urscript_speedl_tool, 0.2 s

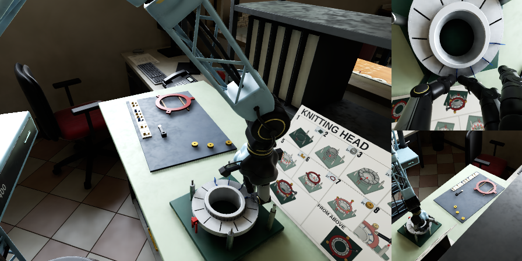R 163 540 473, 7 99 14, -29 -11 95, 2, tips 0 -14 175, 30 100 174, 0 12 177, -30 94 177. Base. Camera 632, 0 57 82, 100 0 0

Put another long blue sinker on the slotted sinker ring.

speedl(in_tool([-0.006, 0.005, -0.042, 0.00, 0.00, 0.00]), a=5)
rq_move(249)
set_thumb([0.000, 0.000, 0.000])
set_index([0.000, 0.028, -0.018])
set_middle([0.000, 0.000, 0.000])
set_ring([0.000, 0.033, -0.017])
set_base([0.000, 0.000, 0.00])
